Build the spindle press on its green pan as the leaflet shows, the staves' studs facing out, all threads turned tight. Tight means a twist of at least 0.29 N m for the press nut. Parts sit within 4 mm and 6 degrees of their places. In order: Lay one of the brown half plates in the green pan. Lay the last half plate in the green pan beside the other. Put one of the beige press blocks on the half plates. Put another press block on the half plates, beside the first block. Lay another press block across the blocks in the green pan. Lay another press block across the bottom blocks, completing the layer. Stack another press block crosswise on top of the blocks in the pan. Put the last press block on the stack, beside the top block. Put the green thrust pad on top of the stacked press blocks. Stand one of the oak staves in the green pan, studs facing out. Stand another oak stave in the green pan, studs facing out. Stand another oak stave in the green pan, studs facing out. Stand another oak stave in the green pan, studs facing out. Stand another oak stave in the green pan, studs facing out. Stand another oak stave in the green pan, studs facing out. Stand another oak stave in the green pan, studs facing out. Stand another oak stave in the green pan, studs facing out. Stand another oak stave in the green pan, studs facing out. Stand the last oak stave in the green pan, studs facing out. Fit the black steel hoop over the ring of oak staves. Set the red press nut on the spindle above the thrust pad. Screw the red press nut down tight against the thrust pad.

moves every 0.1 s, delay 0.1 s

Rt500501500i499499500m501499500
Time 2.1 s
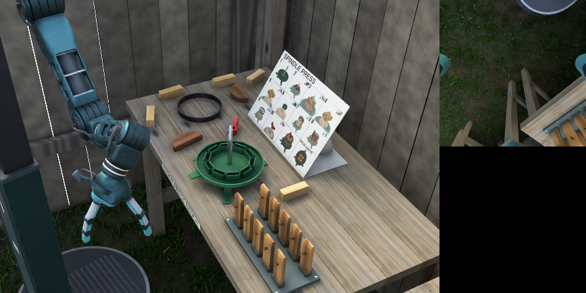C539 R443749485500600500579500562148t500416653i573542653m427542653e422717546

Rt500505501i496498500m504498500
Rt500514504
Rt500515504i496498500m504498500
Rt500513503i495497500m505497500
Rt500508501i494497500m506497500
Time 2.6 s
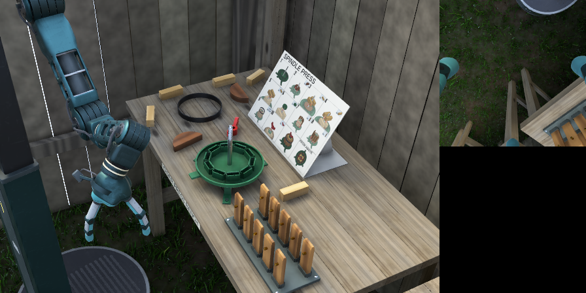C539 R443749485500600500579500562137t500428656i568540653m432540653e422717546

Rt500506500i495497500m505497500
Rt500506499
Rt500506499
Rt500507499
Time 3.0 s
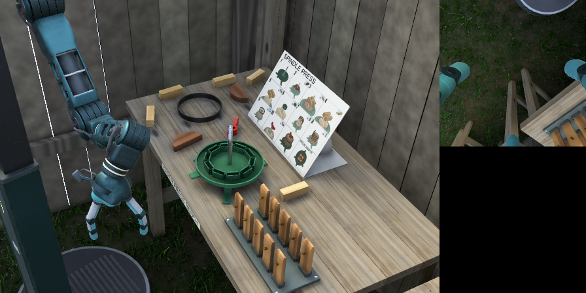C539 R443749485500600500579500562121t500438657i562536653m438536653e422717546

Rt500508498
Rt500509498
Rt500509497
hold
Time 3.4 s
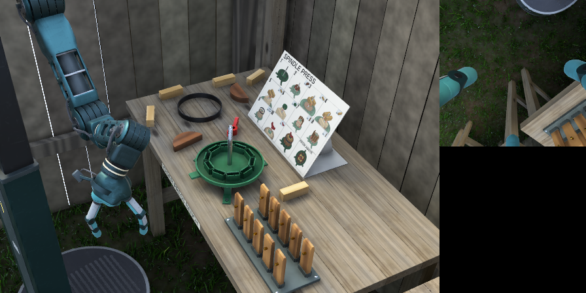C539 R443749485500600500579500562114t500448655i562536653m438536653e422717546

B500500506
B500500520
B500500539
R501500501 B500500554
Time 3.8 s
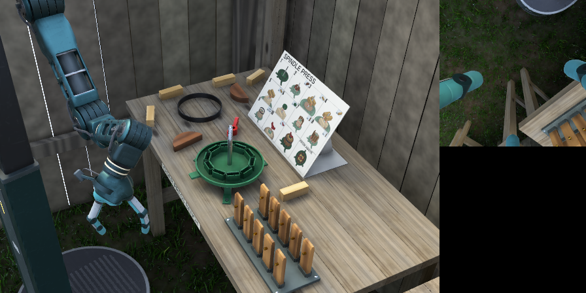C539 R445749487500600500577500563110t500453652i562536653m438536653e423717547

B500500561
R501499502 B500500560
B500500552
B500500537
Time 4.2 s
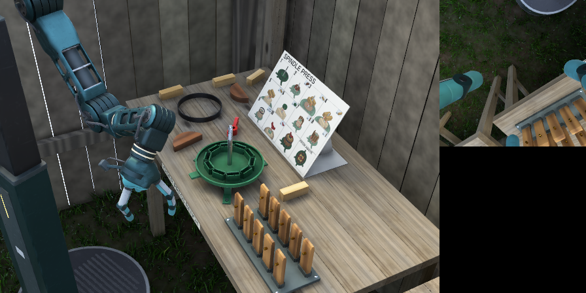C539 R460749501500600500565500576110t500453652i562536653m438536653e428717556

R499501499 B500500518
R499501498 B506500503
R499500498 B517500498
B532500498
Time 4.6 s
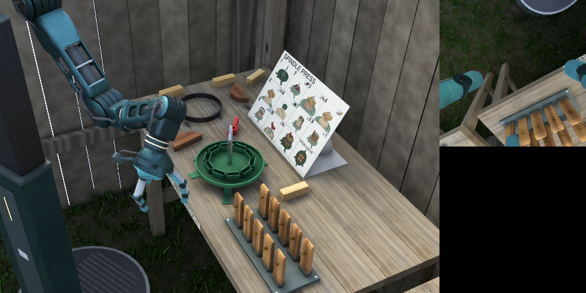C539 R466749508500600500560500580110t500454652i562536653m438536653e430717561

B544500499
B554500499
B560500500
B562500500
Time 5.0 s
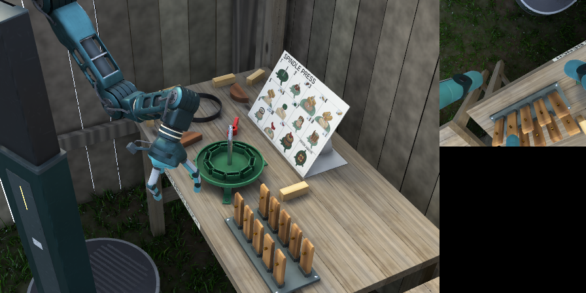C539 R476749521500600500560500580110t500453652i562536653m438536653e440717574

B560500500
B554500499
B546500499
B534500500
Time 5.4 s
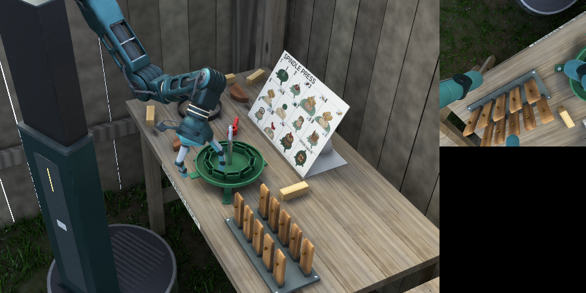C539 R492749542500600500560500580110t500453652i562536653m438536653e455717595

B520500500
hold
hold
hold
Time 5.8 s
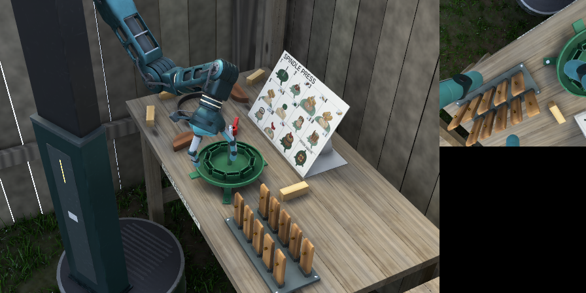C539 R498749550500600499560501580110t500453652i562536653m438536653e461717603

hold
hold
hold
hold
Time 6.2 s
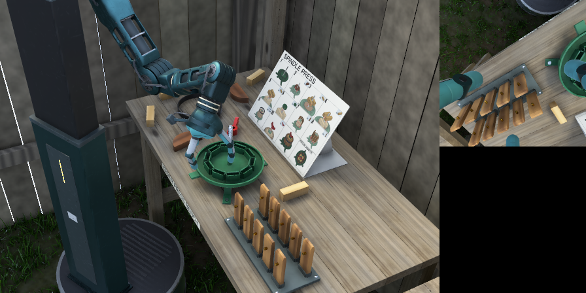C539 R497749548500600500560500580110t500453652i562536653m438536653e461717602

hold
hold
R499511509500504497500
R501525522500508494500
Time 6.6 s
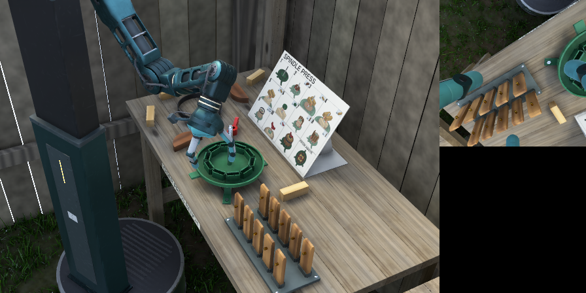C539 R497749549500600500560500580110t500453652i562536653m438536653e461717602

R501539535500512492500
R500546543499516489500
R498549548500518487500
R496549550501520487500
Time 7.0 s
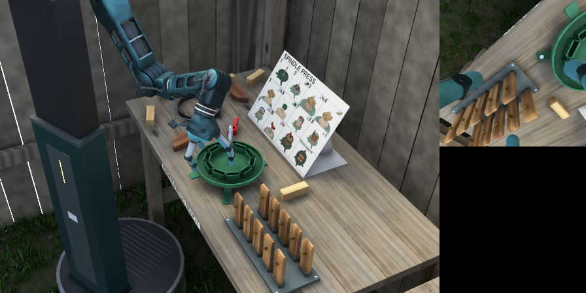C539 R498764562512599498573493568110t500453652i562536653m438536653e453726612

R495547552502522487500
R493544554503524487500
R492541557504527488500
R490537558506529490500
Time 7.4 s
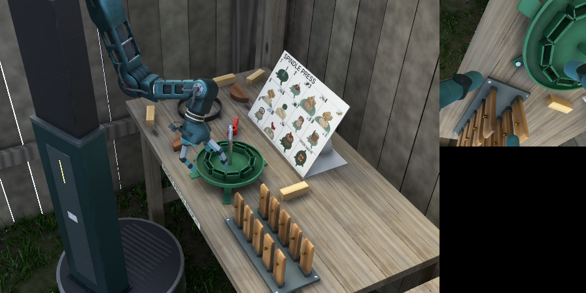C539 R496784584530595494587476542110t500453652i562536653m438536653e438736628

R488533560508531491500
R486528561509533493500
R483524562511534497500
R481520563512534501500
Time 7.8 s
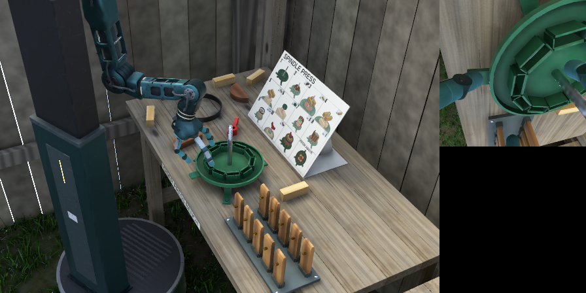C539 R491798610537592487592462497110t500453652i562536653m438536653e423739637

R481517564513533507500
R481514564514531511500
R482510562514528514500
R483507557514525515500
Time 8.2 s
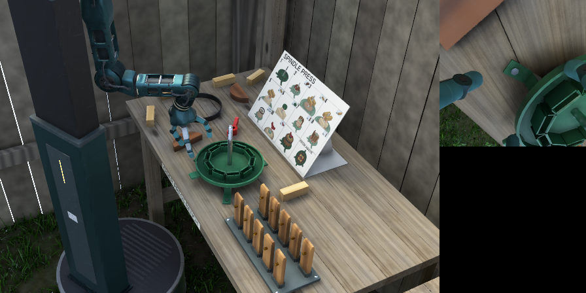C539 R482806637523596487581474448110t500453652i562536653m438536653e418739639

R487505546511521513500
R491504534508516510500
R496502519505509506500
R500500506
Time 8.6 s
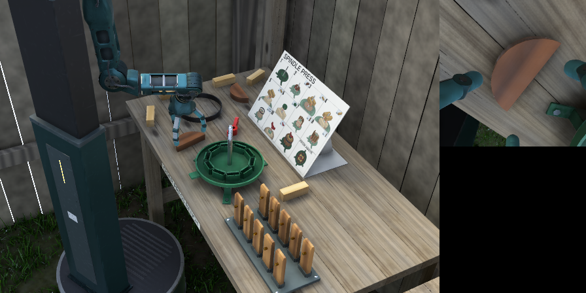C539 R475809658502600498564497423110t500453652i562536653m438536653e420739640

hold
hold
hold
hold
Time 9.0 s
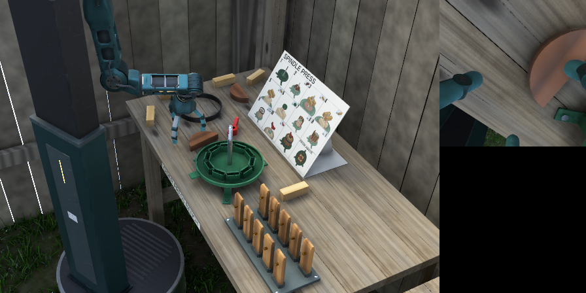C539 R474809659500600500561500421110t500453652i562536653m438536653e421739640

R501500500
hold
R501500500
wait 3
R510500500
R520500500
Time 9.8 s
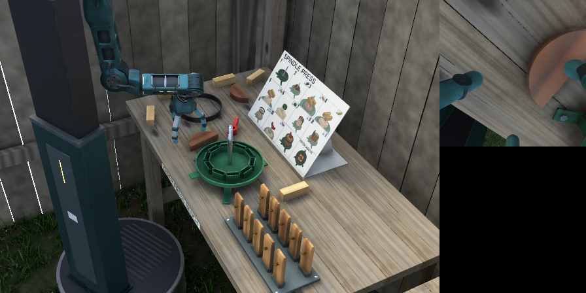C539 R475809659500600500562500421110t500453652i562536653m438536653e421739640

R529500500
R532501499500501500500
R528500499
R519501500500501499500
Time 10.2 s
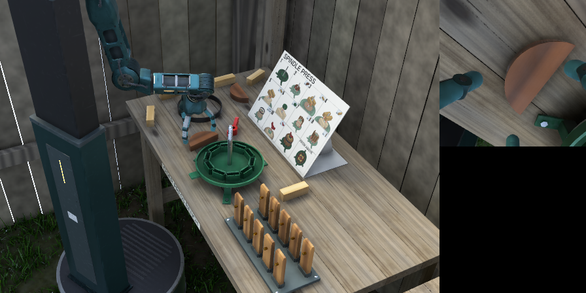C539 R486809659500600500561500421110t500453652i562536653m438536653e432738640

R509507500
R502513500
R500515500
R500514500
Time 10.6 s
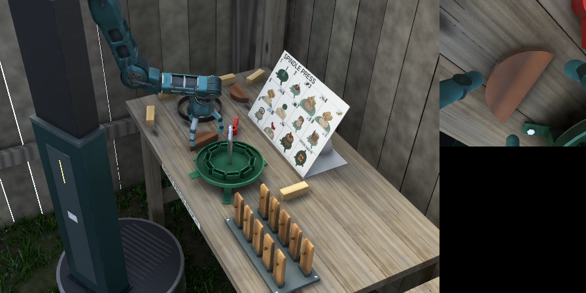C539 R491812659500600500560500420110t500453652i562536653m438536653e438736641

R500512500
R500510500
hold
R500501500
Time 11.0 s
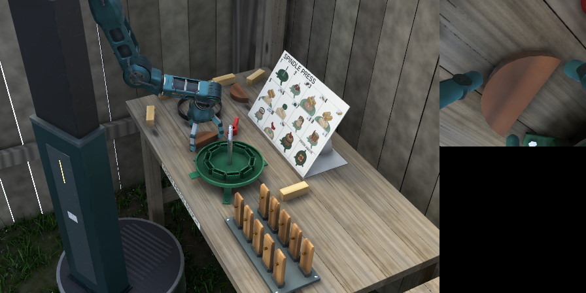C539 R491818659500600500560500420110t500453652i562536653m438536653e440736641

hold
hold
hold
Rt500509500i494497500m506497500
Rt500513500i487492502m513492502
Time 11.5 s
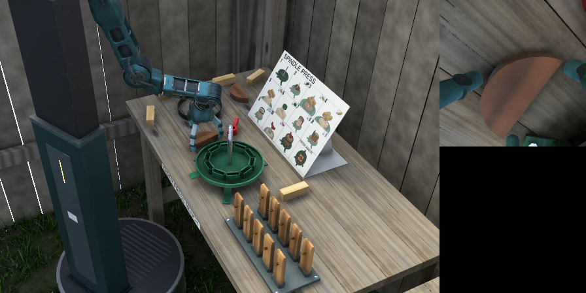C539 R491818659501600500560500420109t500454652i562536653m438536653e440736641

Rt500513500i487492502m513492502
Rt500514499i487492501m513492501
Rt500516497i487492500m513492500
Rt500519495i487492500m513492500
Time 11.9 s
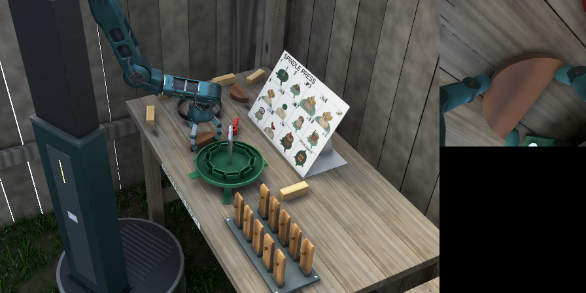C539 R491818659501600500560500420088t500463654i552530654m448530654e440736641

R500501500t500520494
Ri487492500m513492500
Rt500520494
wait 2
R500490500500499500500
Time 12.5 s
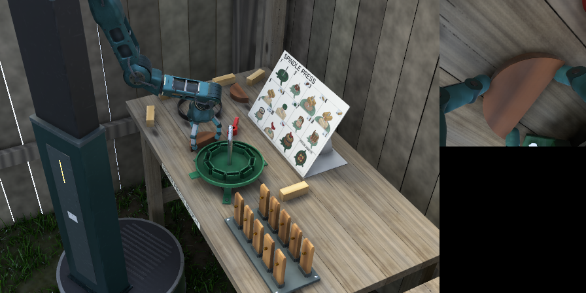C539 R491818659500600500560500420087t500463654i551530654m449529654e440736641

R500480500501496498500
R500474499503487490500
R499472495505477481500
R500467488505469474500
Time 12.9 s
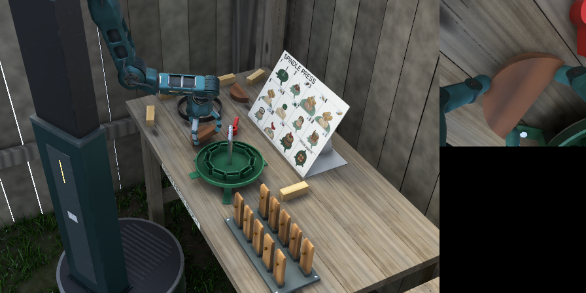C539 R491810659510599504570496429086t500463654i551529654m449529654e435737640

R502463482503465470500
R504462477499466467500
R505461472496467466500
R505461468491469465500
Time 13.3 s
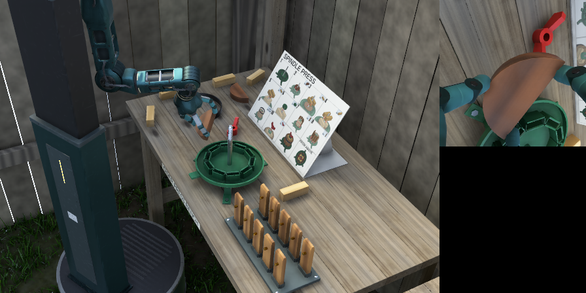C539 R493794651547586521586460469086t500463654i551529654m449529654e418739639

R505463465486471465500
R504465463482472467500
R504467460480473470500
R506471456479473473500
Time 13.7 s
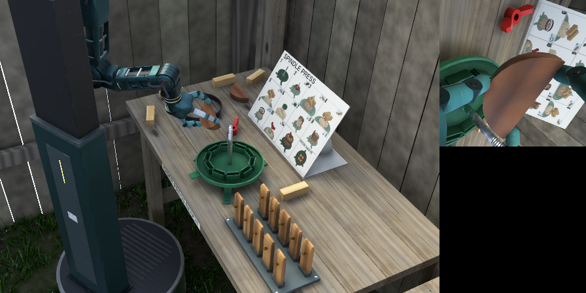C539 R495777636572562533560422515086t500463654i551529654m449529654e405738644

R509476451479474476500
R514485446479472480500
R518495443478468486500
R523507448478463494500
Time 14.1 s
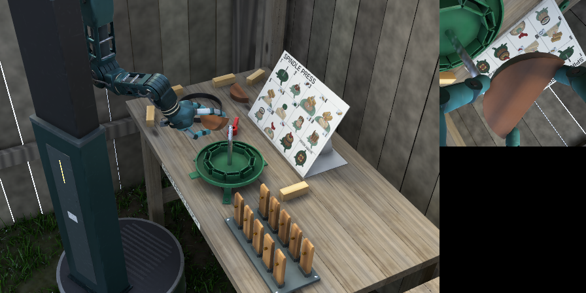C539 R500768615573549547518419557086t500463654i551529654m449529654e412739644

R527518458477460502500
R531528473476460511500
R533535488474463517500
R532538502470468521500
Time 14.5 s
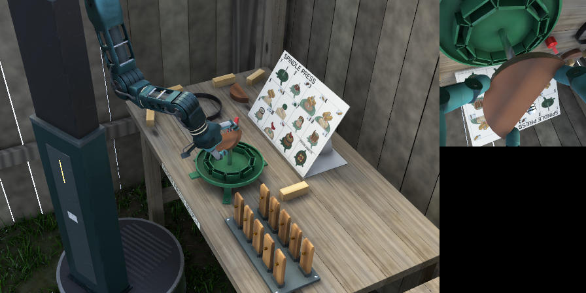C539 R511778599536571560481442579086t500463654i551529654m450529654e434736623

R528538511467473522500
R521531515469479517500
R515521514474485511500
R507511508485492505500
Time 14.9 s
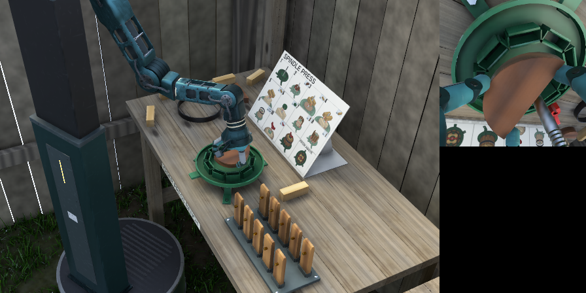C539 R521793602494596529462471588086t500463654i551529654m449529654e454729623

hold
hold
R499500500500501499500
hold
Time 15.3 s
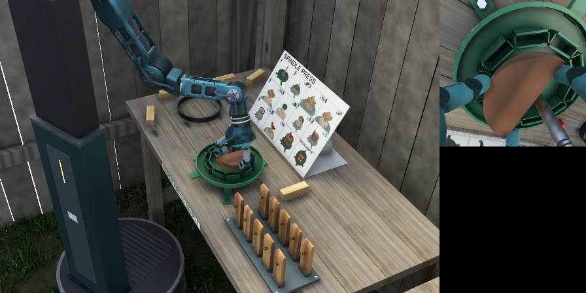C539 R522795603491598520458478588086t500463654i551529654m449529654e457728627

hold
hold
hold
R499499500
R498500500
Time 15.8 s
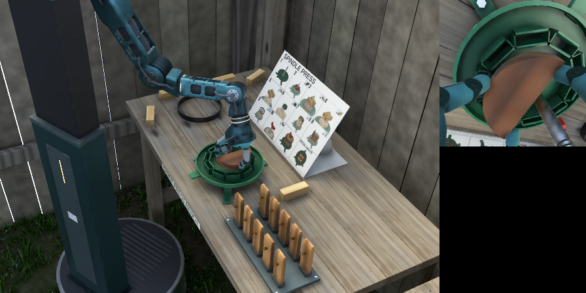C539 R522795603491598520459479588086t500463654i551529654m449529654e457728627

hold
hold
hold
R499501502499500500500
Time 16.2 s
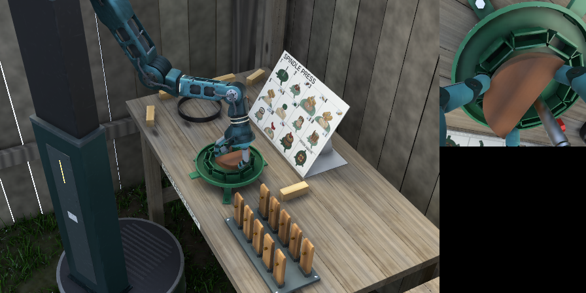C539 R521795603491598520459478588086t500463654i551529654m449529654e456728627

R499504504499499500500
R498507504
R499507503
R499507502
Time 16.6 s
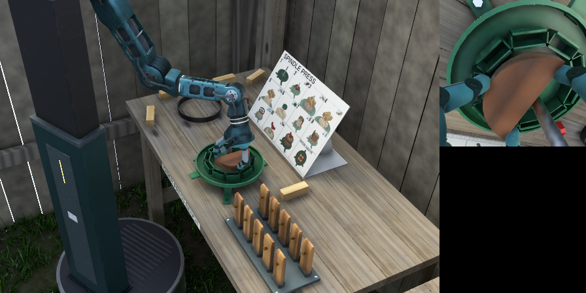C539 R521797604491598519458479588086t500463654i551529654m449529654e456729628

R500507501
R500505500
R500503500
hold
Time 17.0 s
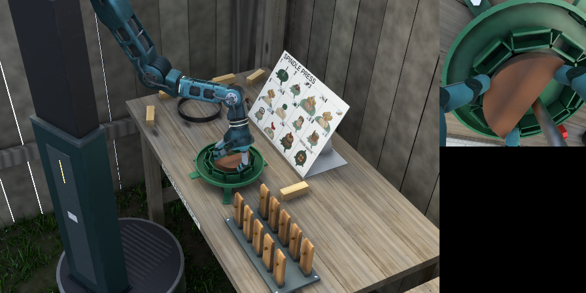C539 R521800605491598519458479588086t500463654i551529654m449529654e456729628

hold
hold
Rt500486499i509505499m491505499
Ri512507498m488507498
Rt500486500i513508498m487508498
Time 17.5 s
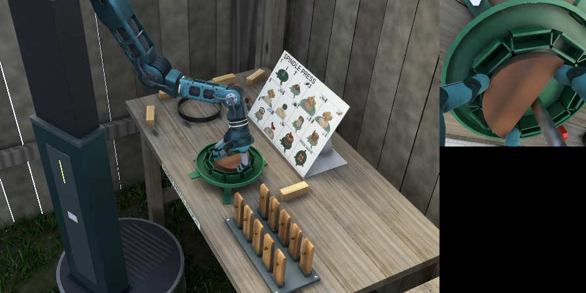C539 R521800605491598519458479588092t500458653i553531654m447530654e456729628

Rt500485499i509505499
R500501500t500491500i503502501m498501501
Rt500503500i499499501m501499501
Rt500511500i497498500m502499500
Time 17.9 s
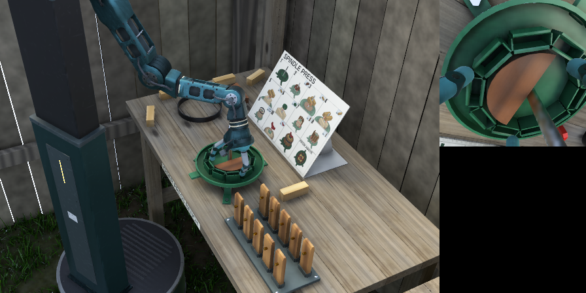C539 R521800605491598519458479588120t500442653i564537653m437537653e456729628

Rt500511500i498499499
Rt500507499i499499499
Rt500510498
hold
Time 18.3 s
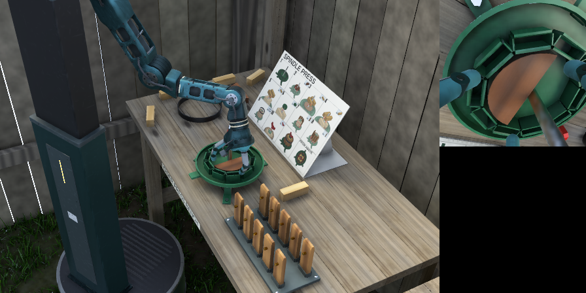C539 R521800605491598519458479588110t500451653i561535653m439535653e456729628

hold
R498489502500502499500t500484501i499499500m501499500
R498479502501507497500t500470499i499500500
R496476504505521493500t500473500
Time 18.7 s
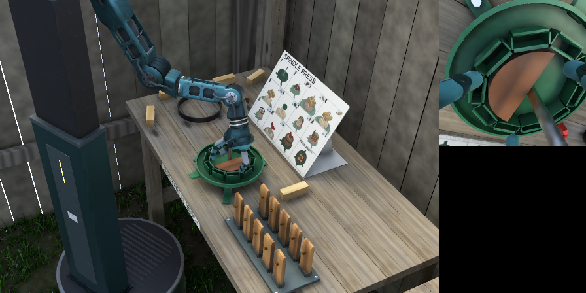C539 R521797605493598519460480589112t500447653i561535653m439535653e455729628

R493480508509535489500t500489499
R489482517512543488500t500501500
R485482529515546490500
R483483542517546493500
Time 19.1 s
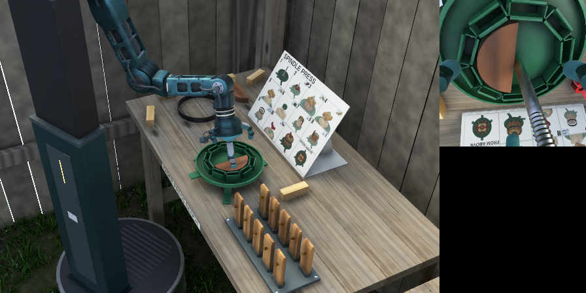C539 R518788610521593529505469595124t500429653i561535653m440535653e446733630

R484484551518544496500
R489486556518541497500
R495486557517537497500
R503486556516534497500
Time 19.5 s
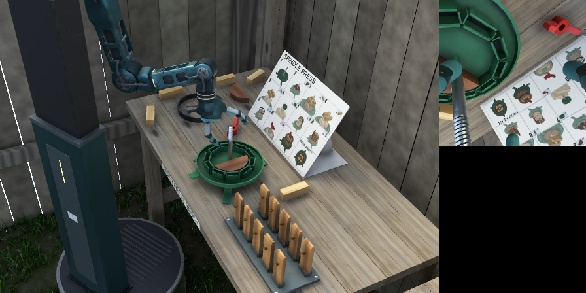C539 R513781632547583529555446564124t500429653i561535653m440535653e433737636

R509485555516532497500
R513484556516530497500
R515483556516529499500
R516482557516529501500
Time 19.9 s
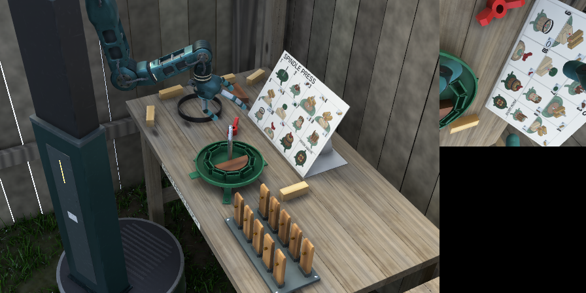C539 R517774655563575520573434519124t500429653i561535653m440535653e430738640

R515481557516530503500
R514479557515531506500
R512477557514531509500
R510475558514532511500
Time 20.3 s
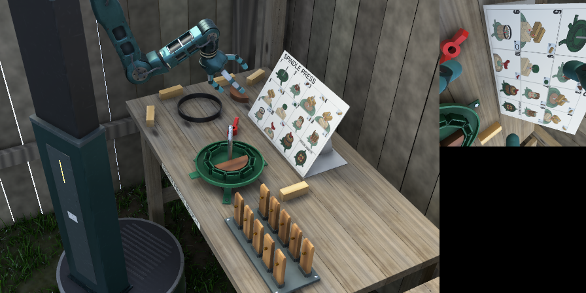C539 R522766678564576506574440471124t500429653i561535653m440535653e439736647

R509473559514534512500
R509472561513536514500
R508471561514538516500
R507471561515540518500
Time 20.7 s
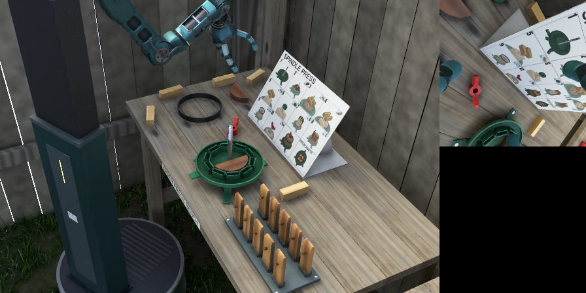C539 R526755703548587492557462427124t500429653i561535653m440535653e455727661

R507471561515541519500
R506471558514540519500
R505472552514538518500
R503477541512531515500
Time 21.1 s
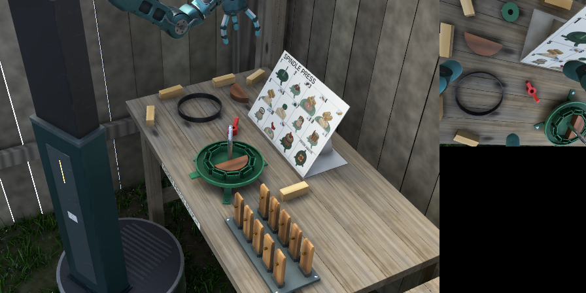C539 R527743728516598492510490401124t500429653i561535653m440535653e469710677

R502483530509523512500
R502491516505513507500
hold
hold
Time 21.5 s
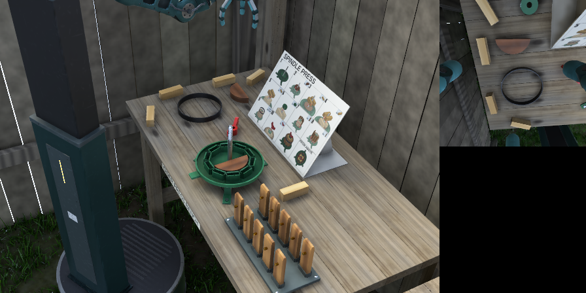C539 R527737740499600500482500402124t500429653i561535653m440535653e475698684

R500500499
hold
R500502500
R500506500e499507500
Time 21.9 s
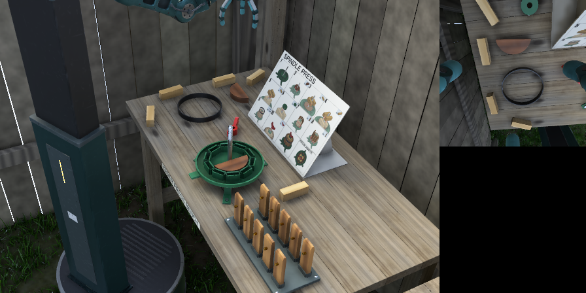C539 R527737740500600500482500402124t500429653i561535653m440535653e475699684

R500511499e500513500
R500515499e500516500
R501518500e500518500
R500522500e500522500
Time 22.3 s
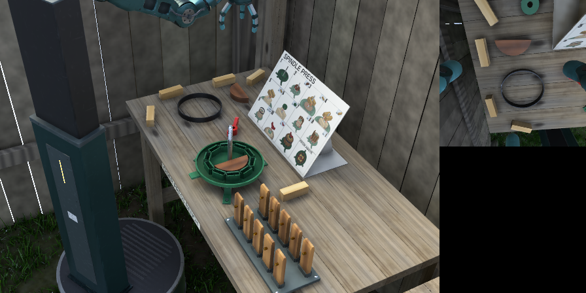C539 R528742739500600500482500402124t500429653i561535653m440535653e475703684

R500525500e499524500
R500528500e499524499
R500525500e499523499
R500523500e499523500
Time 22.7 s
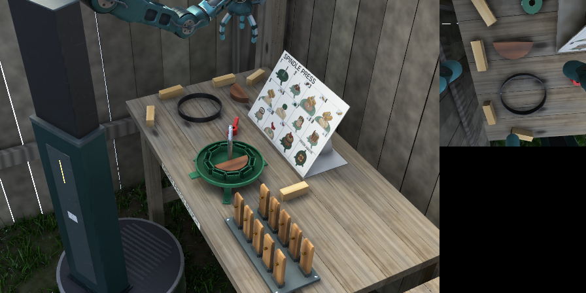C539 R528753739500600500482500402124t500429653i561535653m440535653e474713683

R500521500e500522500
R500521500e500522500
R500521500e500522500
R500522500e500522500
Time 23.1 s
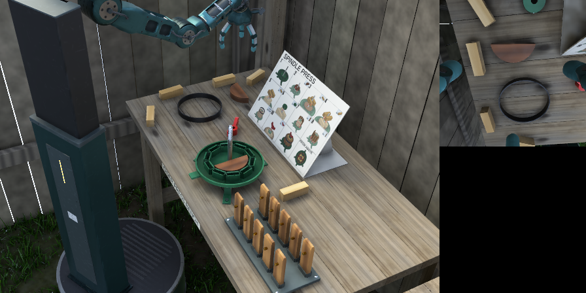C539 R528763739500600500482500402124t500429653i561535653m440535653e474723683

R500521500e500522500
R500521500e500522500
R500522500e500522500
R500523500e499522500
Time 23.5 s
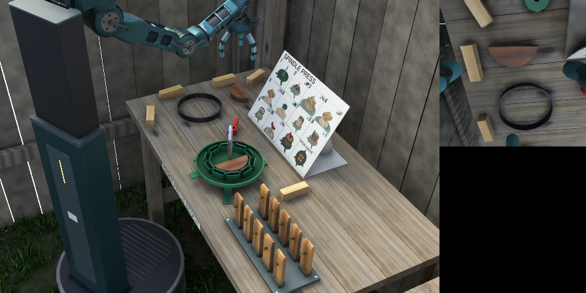C539 R528772739500600500482500402124t500429653i561535653m440535653e474732683

R500522500e499522500
R500521500e500522500
R500521500e500522500
R500522500e500522500
